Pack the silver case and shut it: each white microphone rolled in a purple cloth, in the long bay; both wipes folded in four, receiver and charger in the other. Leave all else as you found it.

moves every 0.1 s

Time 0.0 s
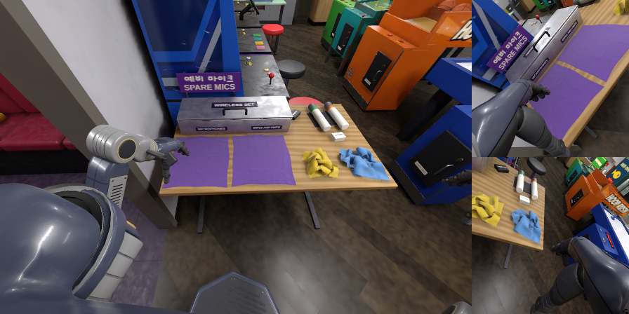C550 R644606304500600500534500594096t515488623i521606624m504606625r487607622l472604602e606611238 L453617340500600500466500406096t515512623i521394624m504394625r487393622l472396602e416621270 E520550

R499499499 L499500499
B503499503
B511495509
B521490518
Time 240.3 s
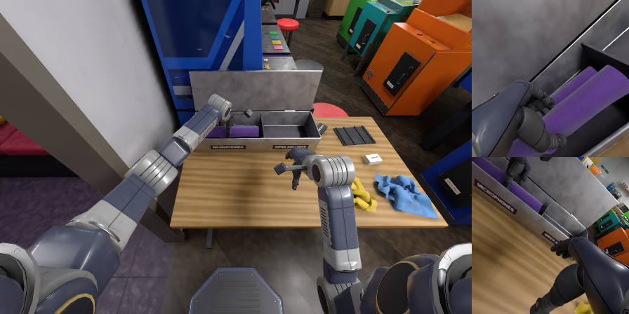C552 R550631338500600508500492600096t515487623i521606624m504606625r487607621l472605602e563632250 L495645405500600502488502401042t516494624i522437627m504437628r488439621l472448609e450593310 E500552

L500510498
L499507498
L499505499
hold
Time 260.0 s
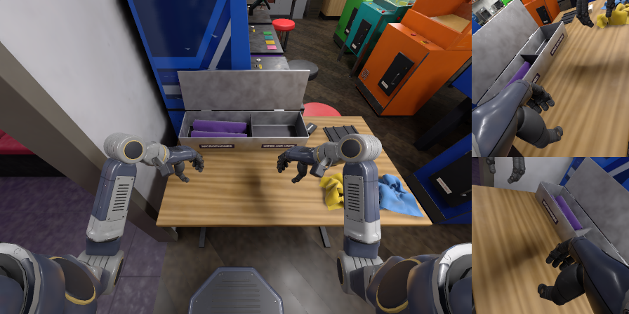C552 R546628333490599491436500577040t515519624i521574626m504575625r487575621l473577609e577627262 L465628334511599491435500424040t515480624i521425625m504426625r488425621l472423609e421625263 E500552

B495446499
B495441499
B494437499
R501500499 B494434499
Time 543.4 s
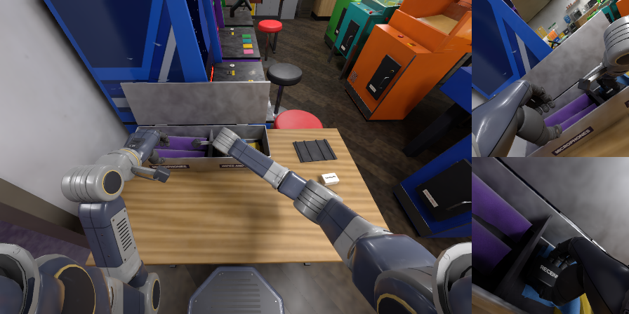C552 R489651377500600507496493600041t516518624i521574626m504574626r488574622l472571609e554609299 L447604339504591542492542410032t515477625i521429625m504430625r488430622l473427609e444632250 E500552

hold
hold
R501500499t500511499i500494499m500497499
Rt500504500i500498500m500499500r500499500
Rt500499500i500501500m500501500r500501500l500501500
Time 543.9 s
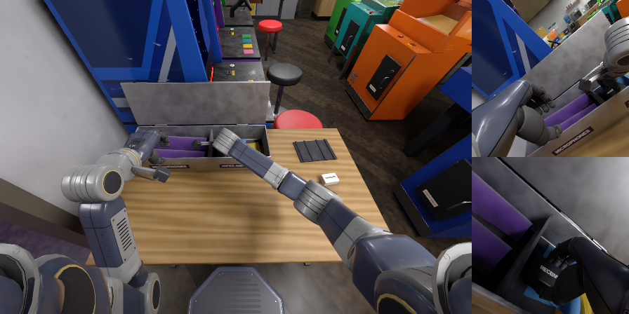C552 R489651377500600507496493600042t516517625i521574626m504574626r488574622l472571609e554609299 L447604339504591542492542410032t515477625i521429625m504430625r488430622l473427609e444632250 E500552

Rt500498500i500502500m500502500r500503500l500503500
Rt500497500i500504500m500504500r500504500l500504500
Rt500496500i500504500m500505500r500505500l500505500
Ri500505500m500506500r500505500l501508500
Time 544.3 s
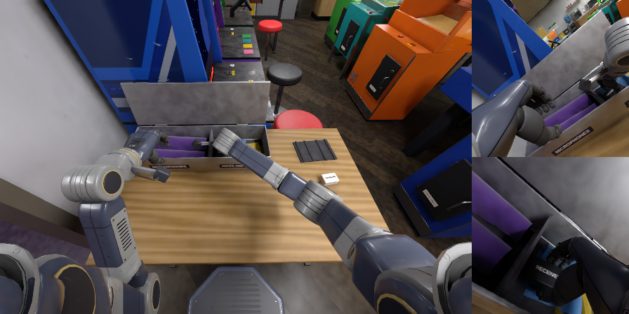C552 R489651377500600507496493600050t516514625i521578626m504579626r488579622l472576609e554609299 L447604339504591542492542410032t515477625i521429625m504430625r488430622l473427609e444632250 E500552

Rt499498500m500503500l501507500
Rl500506500
hold
hold
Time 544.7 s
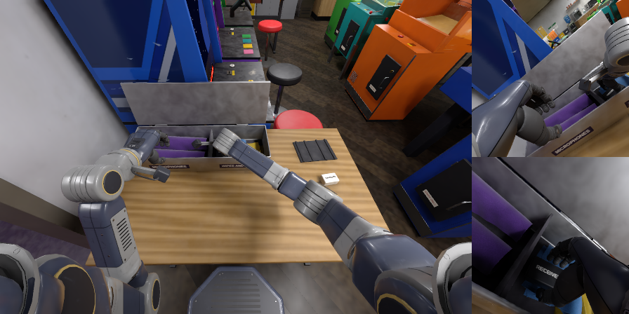C552 R489651377500600507496493600054t515512625i521581626m504581626r488582622l472583610e554609299 L447604339504591542492542410032t515477625i521429625m504430625r488430622l473427609e444632250 E500552

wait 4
R500500499
hold
hold
hold
R501494499
R501489499
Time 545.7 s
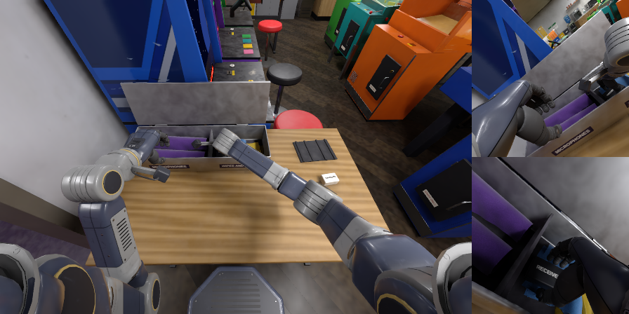C552 R489650377500600507496493600054t515512625i521581626m504581626r488582622l472584610e554609299 L447604339504591542492542410032t515477625i521429625m504430625r488430622l473427609e444632250 E500552

R501483500
R500478500
R501476499
R501477498e502492508
